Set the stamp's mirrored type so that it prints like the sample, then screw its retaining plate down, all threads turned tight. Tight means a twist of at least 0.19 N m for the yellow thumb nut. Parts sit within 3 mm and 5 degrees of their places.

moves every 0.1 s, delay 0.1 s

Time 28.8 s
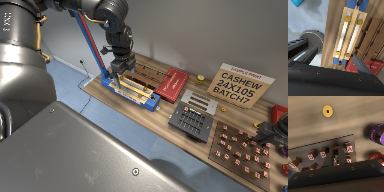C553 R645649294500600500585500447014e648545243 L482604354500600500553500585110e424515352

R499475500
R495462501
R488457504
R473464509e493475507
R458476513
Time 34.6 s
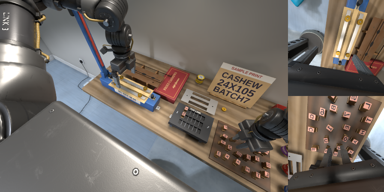C553 R617640283500600500480500402027e650545239 L482604354500600500553500585110e424514352

R539511475500523500500
R530509480500518499500
R520505486500512499500
R511503492500507500500
R505501497500503500500
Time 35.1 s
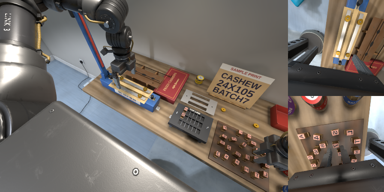C553 R630645274500600500454500411027e655548225 L482605354500600500553500585110e424515353

hold
hold
hold
R499508501
R499516501
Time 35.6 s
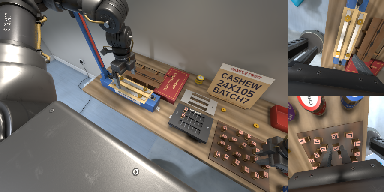C553 R631646274500600500452500412027e655549225 L482605354500600500553500585110e424515353

R500515500
R500509500
R500504500
hold
hold
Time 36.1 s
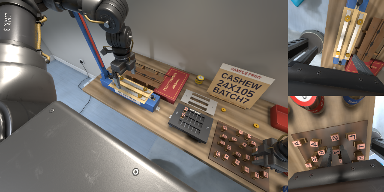C553 R631651274500600500452500412027e654552226 L482605354500600500553500585110e424515353

R500500500500500500473
hold
hold
hold
hold
hold
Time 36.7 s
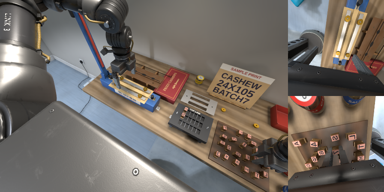C553 R631651274500600500452500412019e654552226 L482605354500600500553500585110e424515352

hold
R500497499
R500493499
R500485500
R499475501
R496463502e500476498
R490458505e498472503
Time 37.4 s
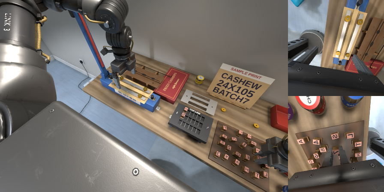C553 R631643274500600500452500412019e655546225 L482605354500600500553500585110e424515352

R477464512500501500500e493475517
R463475519e487474533
R455488523499501500500e483482544
R452496525e480493548
R451501525e477500548
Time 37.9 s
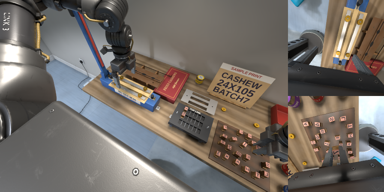C553 R615629282500600500451500413019e648535241 L482604354500600500553500585110e424514352

R451502525e473501548
R451501524501501500500e472502545
R451500524e469500543
R450501525500501501500
R451501525
